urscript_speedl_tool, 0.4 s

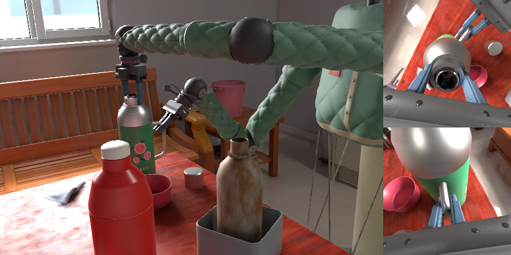R -139 406 1316, -69 63 -35, -45 0 89, 13. L -215 280 1277, 0 100 0, 78 0 -62, 59. Base. Camera 573, -1 29 96, 100 4 0

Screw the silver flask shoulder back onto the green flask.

speedl(in_tool([0.000, 0.000, 0.001, 0.00, 0.00, 0.00]), a=5) # right
rq_move(255) # right
speedl(in_tool([0.000, 0.002, 0.002, 0.00, 0.01, 0.90]), a=5) # left
rq_move(141) # left
set_base([0.000, 0.000, 0.000])
